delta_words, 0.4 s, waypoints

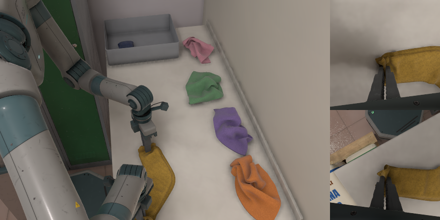R -95 1013 462, 2 100 4, 46 -5 89, 5. L -84 1013 741, 4 100 -7, 45 -8 -89, 5. Base. Camera 1029, -1 73 68, 100 1 0

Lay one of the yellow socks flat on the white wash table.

R right 8 up 35 away 30 tipaway 2 ccw 3 close 1 L left 2 up 5 away 2 tipnear 3 tipright 7 close 2 B500500500
